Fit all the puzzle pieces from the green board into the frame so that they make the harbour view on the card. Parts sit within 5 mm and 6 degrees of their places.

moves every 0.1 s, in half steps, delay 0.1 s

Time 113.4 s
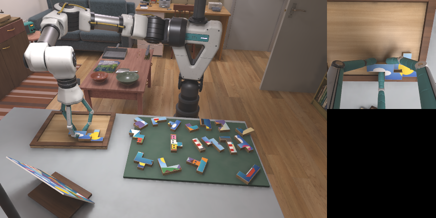C535 R425641417500600500588500452028t500480699i517509699m481511700e403557503

R503508505
R504510503
R502510502
Rt500499500i500501500m502499499
Rt500497500i503502500m499501499
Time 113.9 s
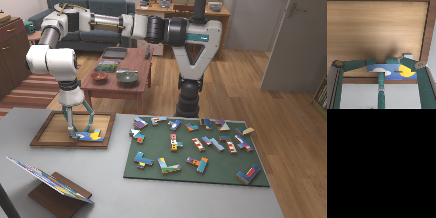C535 R426643417500600500588500452028t500480699i517509699m481511700e403558503

Rt500496500i505503500m497502500
R504498501t500496500i504503500
Rt500498500
hold
hold
R502478502t500497500i503502500m497502500
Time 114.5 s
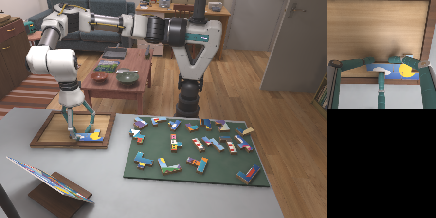C535 R426643417500600500588500452037t500475699i522512699m478512699e403558502

R504458503t500491500i508505500m492505500
R508448503500492500500t500491500i508505500m492505500
R515450506500482500500m495503500
R527462510500462500500
R540474514500444500500
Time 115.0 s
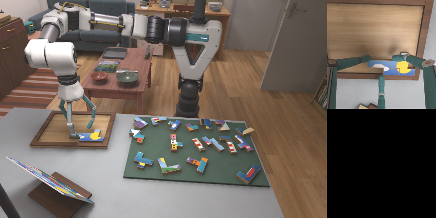C535 R426637417500600500589500455057t500465699i530518699m470517700e403556503

R556482520500424500500e499496504
R567488524500408500500e502494498
R573492527500398500500e502492498
R577494528500392500500
R577496528500390500500
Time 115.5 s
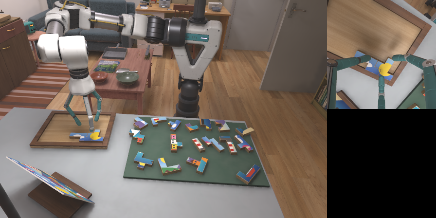C535 R438633421500600500599500512057t500465699i530518699m470518700e403554503

R579496528500390500500
R579498526500390500500
R579498526500390500500
R577498528500390500500e506494485
R577498528500390500500
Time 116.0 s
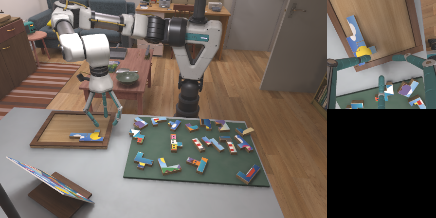C535 R453633426500600500564501577057t500465699i530518699m470518700e404554500

R577498528500390498500
R579500528502390498500
R577500528502390500500
R577502528500390500500e512494472
R575502527500394500500
